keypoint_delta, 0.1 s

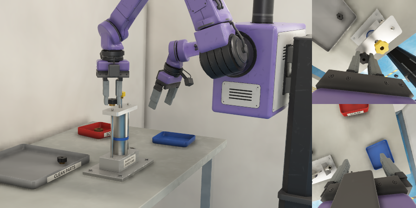R 28 365 1874, -29 94 20, 56 0 83, 94. L -125 298 1548, 0 100 0, 98 0 19, 26. Base. Camera 1348, 1 19 98, 100 -3 0

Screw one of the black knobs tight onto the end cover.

R500500500 L500502500474500495526500505 B500500500
